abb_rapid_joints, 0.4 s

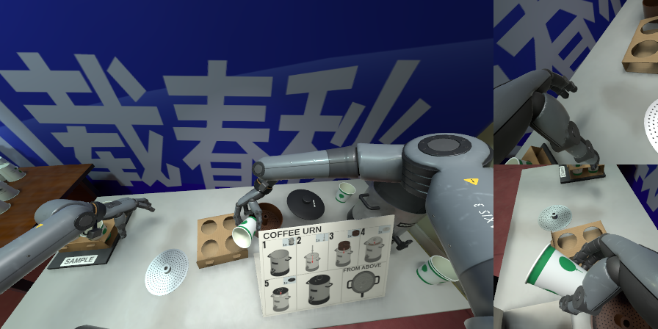R joints 91 36 -100 93 132 -52 -9, 430 37 166, -60 -17 -78, 20 91 -36, 50, tips 17 12 124, 26 78 125, 6 77 125, -13 40 64. L joints -39 66 18 121 75 -43 -10, 409 454 147, 2 -5 -100, -95 30 -4, 96, tips 17 12 122, 29 -105 124, 6 -106 125, -13 -40 67. Torso joints 662. Base. Camera 134 10 709, 75 9 -66, 12 -99 0
T_ROB_R: MoveAbsJ [90.7,36.4,-100.0,92.8,132.3,-51.8,-9.1], vmax, fine, tool0;
T_ROB_R: g_MoveTo 49.6;
T_ROB_R: Set_thumb [16.7,11.7,123.7];
T_ROB_R: Set_index [26.4,78.5,124.7];
T_ROB_R: Set_middle [5.6,77.1,124.9];
T_ROB_R: Set_ring [-13.2,40.4,63.9];
T_ROB_L: MoveAbsJ [-38.6,66.2,18.2,121.1,74.8,-43.3,-10.2], vmax, fine, tool0;
T_ROB_L: g_MoveTo 96.0;
T_ROB_L: Set_thumb [16.7,12.4,121.9];
T_ROB_L: Set_index [29.0,-105.0,123.5];
T_ROB_L: Set_middle [5.6,-106.4,124.6];
T_ROB_L: Set_ring [-13.1,-40.2,66.8];
Set_torso [662.2];
Set_base [0.0,0.0,0.0];

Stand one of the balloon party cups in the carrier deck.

T_ROB_R: MoveAbsJ [87.9,33.2,-101.0,92.8,136.7,-40.7,2.3], vmax, fine, tool0;
T_ROB_R: g_MoveTo 34.3;
T_ROB_R: Set_thumb [16.7,15.7,123.7];
T_ROB_R: Set_index [26.4,77.3,124.5];
T_ROB_R: Set_middle [5.6,76.0,124.7];
T_ROB_R: Set_ring [-13.2,40.5,63.1];
T_ROB_L: MoveAbsJ [-32.3,65.2,24.0,118.8,97.9,-50.2,-30.7], vmax, fine, tool0;
T_ROB_L: Set_thumb [16.9,9.6,123.0];
T_ROB_L: Set_index [29.0,-103.2,124.5];
T_ROB_L: Set_middle [5.6,-104.0,124.6];
T_ROB_L: Set_ring [-13.0,-40.3,66.8];
